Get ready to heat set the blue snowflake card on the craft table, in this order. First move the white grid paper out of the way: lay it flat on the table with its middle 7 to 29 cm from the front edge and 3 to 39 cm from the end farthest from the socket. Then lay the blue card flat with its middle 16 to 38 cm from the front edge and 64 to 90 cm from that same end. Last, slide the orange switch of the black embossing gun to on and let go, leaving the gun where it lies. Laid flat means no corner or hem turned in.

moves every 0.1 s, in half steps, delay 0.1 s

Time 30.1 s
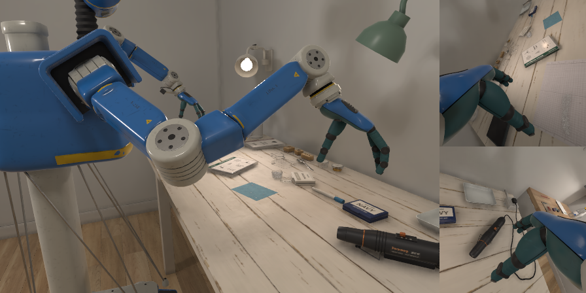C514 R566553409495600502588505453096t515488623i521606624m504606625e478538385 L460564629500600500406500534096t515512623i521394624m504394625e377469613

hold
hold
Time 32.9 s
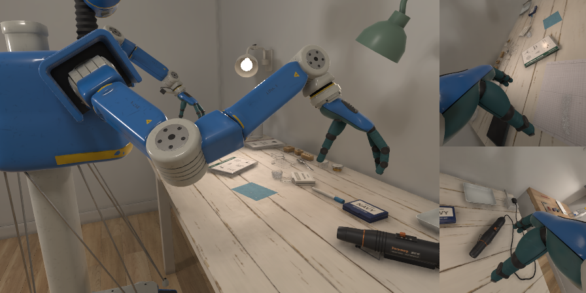C514 R566553409495600502588505453096t515488623i521606624m504606625e478538385 L460564629500600500406500534096t515512623i521394624m504394625e377469613

hold
hold
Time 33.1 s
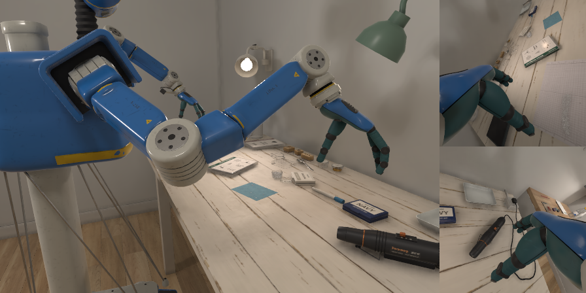C514 R566553409495600502588505453096t515488623i521606624m504606625e478538385 L460564629500600500406500534096t515512623i521394624m504394625e377469613

hold
hold
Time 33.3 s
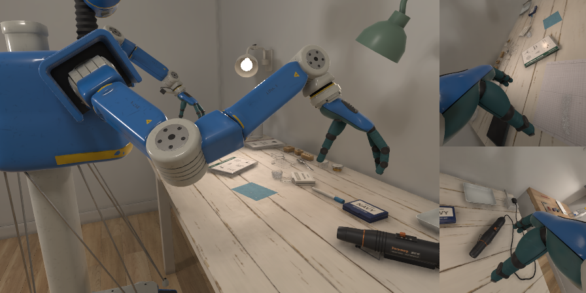C514 R566553409495600502588505453096t515488623i521606624m504606625e478538385 L460564629500600500406500534096t515512623i521394624m504394625e377469613

hold
hold
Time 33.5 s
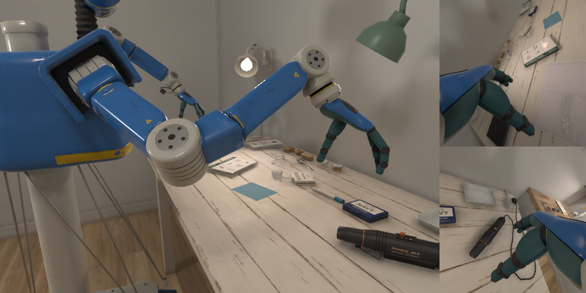C514 R566553409495600502588505453096t515488623i521606624m504606625e478538385 L460564629500600500406500534096t515512623i521394624m504394625e377469613

hold
hold
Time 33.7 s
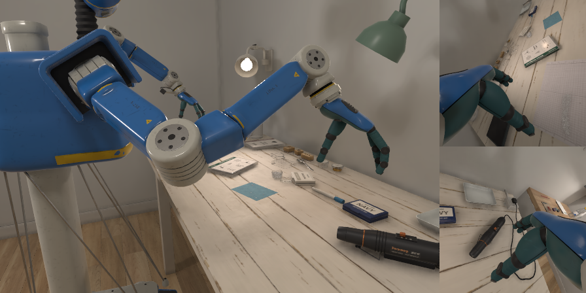C514 R566553409495600502588505453096t515488623i521606624m504606625e478538385 L460564629500600500406500534096t515512623i521394624m504394625e377469613

hold
hold
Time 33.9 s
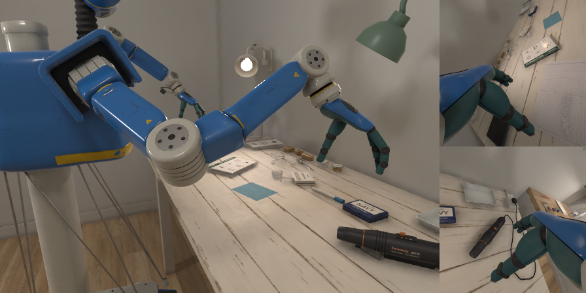C514 R566553409495600502588505453096t515488623i521606624m504606625e478538385 L460564629500600500406500534096t515512623i521394624m504394625e377469613

done
